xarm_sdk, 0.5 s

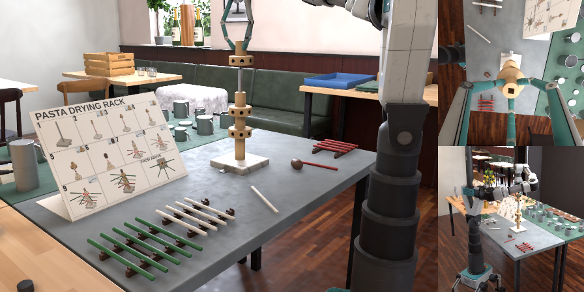R 467 -238 409, 1 -2 -100, 65 -76 2, 29, tips 0 -21 199, 18 11 199, -19 12 199. Base. Camera 172 1029 470, 27 -92 -29, -96 -28 -1
arm.set_servo_cartesian([467.3, -238.1, 408.6, 178.9, 0.2, 40.2])
arm.set_gripper_position(143)
arm.move_thumb(0.0, -20.6, 198.8)
arm.move_index(17.6, 10.8, 199.3)
arm.move_middle(-18.9, 11.6, 199.4)
base.move(0.0, 0.0, 0.0)

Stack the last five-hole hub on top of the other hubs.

arm.set_servo_cartesian([467.0, -237.7, 386.0, 178.6, -0.1, 40.2])
arm.set_gripper_position(71)
arm.move_thumb(0.0, -5.4, 194.5)
arm.move_index(-5.4, -1.2, 190.3)
arm.move_middle(3.1, -1.4, 190.4)
base.move(0.2, -0.1, 0.0)
